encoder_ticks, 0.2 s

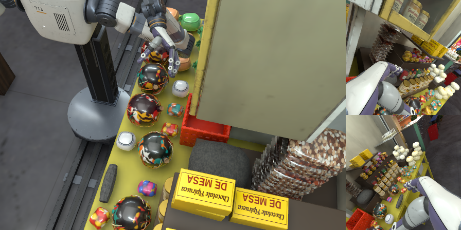R joints 73 39 -23 113 -89 81 -97, 474 -78 527, -19 87 -45, 98 16 -9, 96, tips 15 -12 123, 21 106 124, 4 106 125, -13 107 122, -28 104 102. L joints -12 62 77 139 59 -96 102, 364 493 493, 90 -22 -38, -25 -97 -4, 96, tips 15 12 123, 21 -106 124, 4 -106 125, -13 -107 122, -28 -104 102. Torso joints 756. Base. Camera 1016 662 1347, -49 -8 -87, -21 98 4
2874,2493,1783,3337,1035,2965,947,96,15,-12,123,21,106,124,4,106,125,-13,107,122,-28,104,102,1916,2749,2920,3632,2724,960,3214,96,15,12,123,21,-106,124,4,-106,125,-13,-107,122,-28,-104,102,756,0,0,2048

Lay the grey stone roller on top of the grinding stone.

2878,2491,1783,3335,1035,2969,949,96,15,-12,123,21,106,124,4,106,125,-13,107,122,-28,104,102,1917,2754,2921,3629,2726,958,3216,96,15,12,123,21,-106,124,4,-106,125,-13,-107,122,-28,-104,102,782,0,0,2048
